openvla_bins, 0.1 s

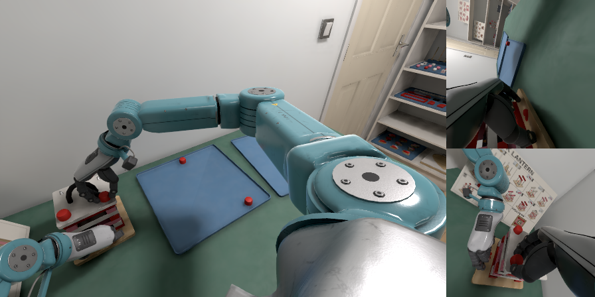R -296 117 537, 1 79 61, -98 14 -17, 17, tips 15 31 123, 24 64 125, 6 64 124. L -313 249 562, -28 43 86, -82 36 -45, 46, tips 10 -5 123, 13 -88 125, 6 -43 73. Base. Head -59 37. Camera 560, 0 -80 -60

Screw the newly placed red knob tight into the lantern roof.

128 128 128 129 155 149 7 128 128 128 128 128 128 128 128 128 128 128 128 128 128 128 121 128 128 128 128 128 128 128 128 128 128 128 128 128 128
